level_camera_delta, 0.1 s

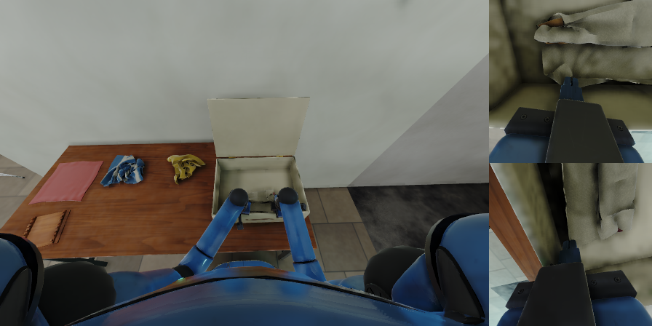R 166 807 292, -1 99 10, -4 -10 99, 1. L -22 808 286, 0 100 9, 99 1 -13, 2. Base. Camera 873, 0 80 59, 100 0 0

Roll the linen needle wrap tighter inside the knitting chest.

R500492503502500500499 L500491503502500500499 B500500500
